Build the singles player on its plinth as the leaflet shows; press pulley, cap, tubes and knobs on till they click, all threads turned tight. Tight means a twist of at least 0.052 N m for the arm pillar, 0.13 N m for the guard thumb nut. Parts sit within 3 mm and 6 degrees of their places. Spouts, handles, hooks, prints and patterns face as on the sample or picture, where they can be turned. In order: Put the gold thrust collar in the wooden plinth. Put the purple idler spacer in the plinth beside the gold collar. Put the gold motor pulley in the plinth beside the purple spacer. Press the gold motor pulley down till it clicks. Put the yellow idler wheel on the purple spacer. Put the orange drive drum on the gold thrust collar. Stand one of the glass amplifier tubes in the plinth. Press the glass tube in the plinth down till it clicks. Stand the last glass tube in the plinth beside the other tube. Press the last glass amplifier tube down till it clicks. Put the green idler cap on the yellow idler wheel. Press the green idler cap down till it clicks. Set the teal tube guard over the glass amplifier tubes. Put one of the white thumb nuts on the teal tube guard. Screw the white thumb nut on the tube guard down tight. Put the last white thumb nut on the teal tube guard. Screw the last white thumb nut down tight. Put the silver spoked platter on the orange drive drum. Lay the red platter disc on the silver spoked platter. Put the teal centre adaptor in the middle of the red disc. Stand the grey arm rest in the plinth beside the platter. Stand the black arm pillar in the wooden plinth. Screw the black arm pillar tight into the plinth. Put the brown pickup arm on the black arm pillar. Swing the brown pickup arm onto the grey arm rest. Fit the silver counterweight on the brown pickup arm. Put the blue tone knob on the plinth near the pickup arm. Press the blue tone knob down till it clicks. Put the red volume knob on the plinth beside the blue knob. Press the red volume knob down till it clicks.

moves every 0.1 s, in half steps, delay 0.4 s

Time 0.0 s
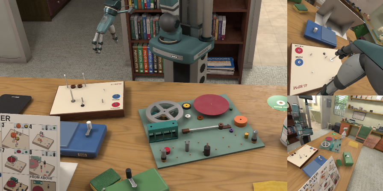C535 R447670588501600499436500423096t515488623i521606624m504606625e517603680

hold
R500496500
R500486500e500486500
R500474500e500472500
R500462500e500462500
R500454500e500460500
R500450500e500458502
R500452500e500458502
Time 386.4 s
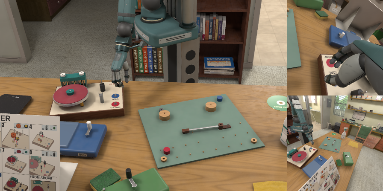C535 R465704561514599491446500416029t515525625i524568625m507569625e484576633

R601514447501470504500
R600514447501472504500
R600514447501472504500
R600512447499474504500
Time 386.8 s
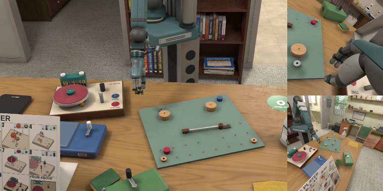C535 R486707550512599495467499405029t515525625i524568625m507569625e491579625

R600512449499474504500
R602514449501476504500
R600514449501476504500
R598512452499476504500
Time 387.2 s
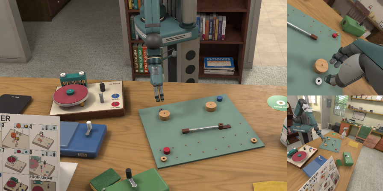C535 R506710539509600499488500401029t515525625i524568625m507569625e500584618

R598512452499478504500
R598514450498480502500
R598514450498480502500
R594512452499480504500
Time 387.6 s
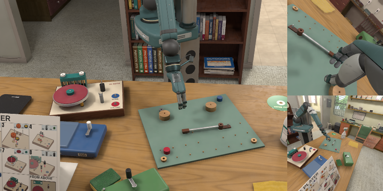C535 R527713528506600501507500400029t515525625i524568625m507569625e509591611

R589510456497482505500
R576510462496484503500
R558508472498490502500
R535504483498494500500
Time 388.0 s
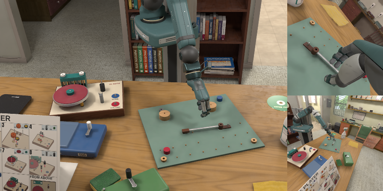C535 R548716517502600501523501403029t515525625i524568625m507569625e518601605

Rm500499500
hold
R500498500500500500500
hold
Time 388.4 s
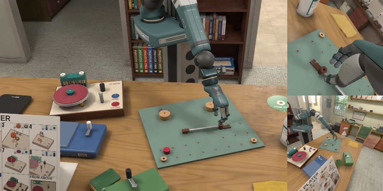C535 R562718509500600501533501406029t515525625i524568625m507569625e525611601

hold
R502514500
R502528500
R502532498
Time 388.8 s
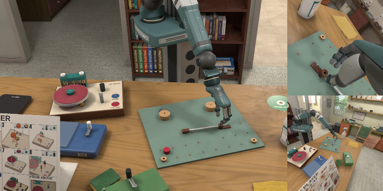C535 R563718509500600500534500406029t515525625i524568625m507568625e526612601

R500530500
R500526502
R500520500
hold
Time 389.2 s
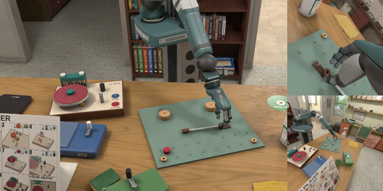C535 R564722508500600500534500406029t515525625i524568625m507568625e527615600

R500502500
Rt500506500i500497501m500495500
hold
Rt500506500i500496501m500495500
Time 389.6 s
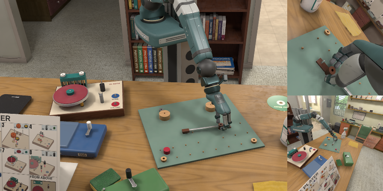C535 R564727508500600500534500406029t515525625i524568625m507568625e527618599

Rt500506500i500494500m500495500
Rt500506500i500493500m500495500
Rt500501500i499493500m500499500
Rt500500499i499493499
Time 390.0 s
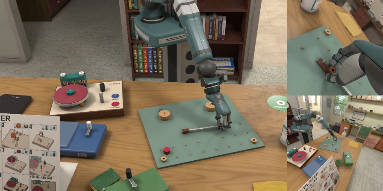C535 R564727508500600500534500406019t515530625i524566626m507564625e527619599

Rt500507498i499497499m499496499
Rt501514496i499496498m499494498
Rt502516496i499496498m500494498
Ri499495498
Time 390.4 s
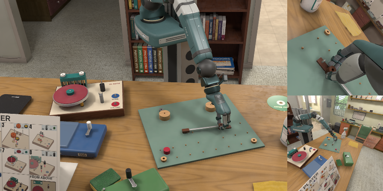C535 R564727508500600500534500406014t515531625i524560626m507562626e527619599

Rt501513496i499494498m500494497
hold
hold
R498478500
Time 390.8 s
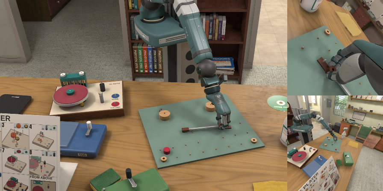C535 R564727508500600500534500406012t515534625i524560626m506561626e527619599

R496454499
R487438496500502500500
R476432493500504500500
R461430488500506500500
R452432483500508500500
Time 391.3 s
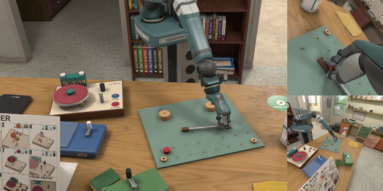C535 R564726508500600500534500406011t516534625i524560626m506561626e527617599

R456446486500508500500
R467462490502506500500
R483480495
R493494497
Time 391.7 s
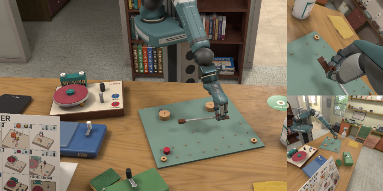C535 R557710506500600500530500405011t516534625i524560626m506561626e522607603

hold
hold
hold
B497500496
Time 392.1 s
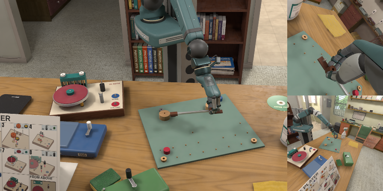C535 R552703504500600500526500404011t516534625i524560626m506561626e520604604

Rt499512496m500493497 B491500488
B485500478
R500498502 B479501469
R498498500 B473501461
